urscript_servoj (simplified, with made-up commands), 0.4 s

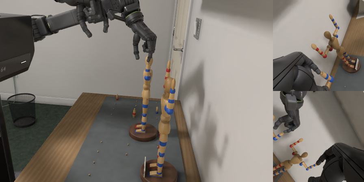R joints 145 45 -116 112 77 -64 53, 539 -169 455, 38 -18 -91, 91 25 33, 18, tips 13 18 105, 13 61 105, 5 36 62, -9 34 55, -18 33 50. L joints 110 15 -94 68 89 -66 32, 637 -1 356, 1 0 -100, -91 41 -1, 19, tips 13 -18 105, 12 -61 106, 5 -36 62, -9 -34 55, -18 -32 50. Torso joints 671. Base. Camera 769 -742 538, -18 91 -38, 97 22 6
right: servoj([2.5360, 0.7910, -2.0289, 1.9604, 1.3367, -1.1239, 0.9206])
right: rq_move(198)
right: set_thumb([0.013, 0.018, 0.105])
right: set_index([0.013, 0.061, 0.105])
right: set_middle([0.005, 0.036, 0.062])
right: set_ring([-0.009, 0.034, 0.055])
right: set_little([-0.018, 0.033, 0.050])
left: servoj([1.9259, 0.2661, -1.6344, 1.1796, 1.5447, -1.1566, 0.5531])
left: rq_move(196)
left: set_thumb([0.013, -0.018, 0.105])
left: set_index([0.012, -0.061, 0.106])
left: set_middle([0.005, -0.036, 0.062])
left: set_ring([-0.009, -0.034, 0.055])
left: set_little([-0.018, -0.032, 0.050])
set_torso([0.671])
set_base([0.000, 0.000, 0.0000])

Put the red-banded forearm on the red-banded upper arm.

right: servoj([2.5393, 0.7926, -2.0280, 1.9661, 1.3363, -1.1267, 0.9238])
right: rq_move(197)
right: set_little([-0.017, 0.033, 0.049])
left: servoj([1.9724, 0.4022, -1.6859, 1.4495, 1.4914, -1.1710, 0.6751])
left: rq_move(192)
left: set_index([0.013, -0.063, 0.106])
left: set_little([-0.018, -0.032, 0.049])
set_base([0.000, 0.000, -0.0006])
